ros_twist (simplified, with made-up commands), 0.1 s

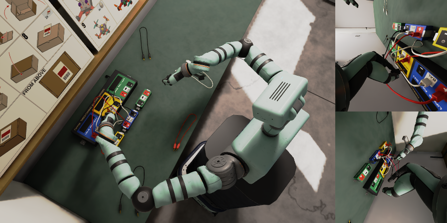R 520 41 213, 64 0 -77, 0 100 0, 10, tips 12 23 105, 13 56 106, 6 36 62. L 611 371 133, 66 14 -74, -22 98 0, 1, tips 14 -30 104, 15 -49 105, 5 -38 53. Base. Camera 159 547 1333, 20 -32 -93, -73 -68 8

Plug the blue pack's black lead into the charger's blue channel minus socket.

right_twist: {linear: {x: 0.000, y: 0.000, z: 0.000}, angular: {x: 0.00, y: 0.00, z: 0.00}}
right_gripper: {position: 0.011}
right_thumb: {thumb_x: 0.000, thumb_y: 0.000, thumb_z: 0.000}
right_index: {index_x: 0.000, index_y: 0.000, index_z: 0.000}
right_middle: {middle_x: 0.000, middle_y: 0.000, middle_z: 0.000}
left_twist: {linear: {x: 0.034, y: 0.037, z: -0.082}, angular: {x: 0.05, y: -0.38, z: 0.11}}
left_gripper: {position: 0.000}
left_thumb: {thumb_x: 0.000, thumb_y: 0.000, thumb_z: 0.000}
left_index: {index_x: 0.000, index_y: 0.000, index_z: 0.000}
left_middle: {middle_x: 0.000, middle_y: 0.000, middle_z: 0.000}
cmd_vel: {linear: {x: 0.000, y: 0.000}, angular: {z: 0.00}}
